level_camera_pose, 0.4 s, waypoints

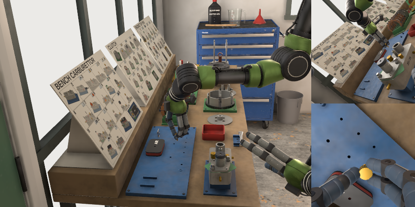R 43 552 1085, 0 100 1, 58 1 -81, 7, tips 0 -12 145, 12 13 146, -12 12 146. L 236 445 735, -56 -6 82, 50 76 40, 126, tips 0 75 145, 12 -74 147, -12 -74 147. Base. Camera 608, -2 37 93, 100 6 0
R511638521500600501558501419007t500500500i500500500m500500500 L559611434444494582550576540126t500500500i500500500m500500500 B500500500

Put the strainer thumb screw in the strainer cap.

R527620482502600499572498430000t500508497i500494498m500493497 L559611434444494582551576540126
